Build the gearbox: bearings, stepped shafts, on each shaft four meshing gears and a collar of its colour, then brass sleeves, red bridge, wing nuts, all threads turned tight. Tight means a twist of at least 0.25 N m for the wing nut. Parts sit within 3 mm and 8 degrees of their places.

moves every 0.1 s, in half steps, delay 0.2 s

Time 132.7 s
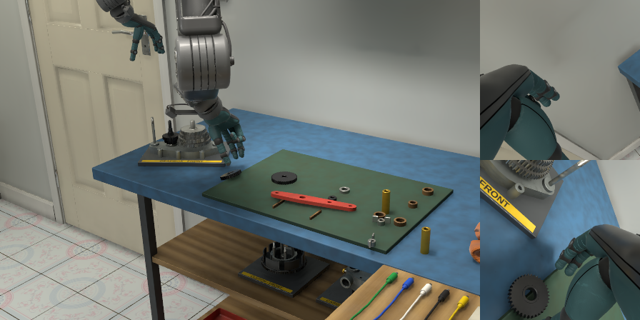C522 R488654630531592475531515594065t515507624i523587625m506587625r490540566e481570536 L420616765500600501430501429096t515512623i521394624m504394625r487393622e361488747

R490534494
R505528496
R508524494
R507516497
hold
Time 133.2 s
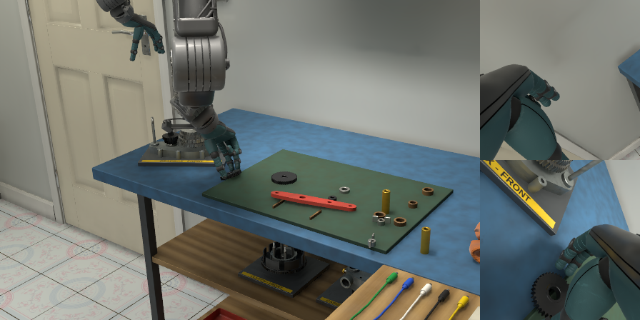C522 R485663628531592477530514594065t515507624i523587625m506587625r490540566e479571537 L420616765500600501430501429096t515512623i521394624m504394625r487393622e361488747

hold
Ri501502500
hold
Rt500505500i501494500m500495500
R502506495500498500500
R502506495502498499500t500505500m500495500
Rt500504500i500494500m500495500
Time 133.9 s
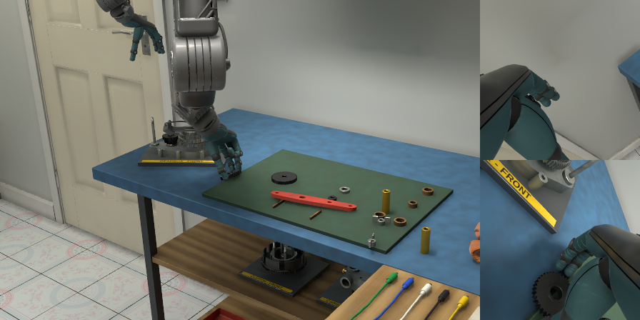C522 R486664629531593478530513595060t515509624i523584625m506584625r490540566e479571537 L420616765500600501430501429096t515512623i521394624m504394625r487393622e361488747

Rt500499500m500495500
Ri500495500m500495500
Ri500496500m500495500
Ri501496501m500495500
Ri501496501m500494500
Ri501496500
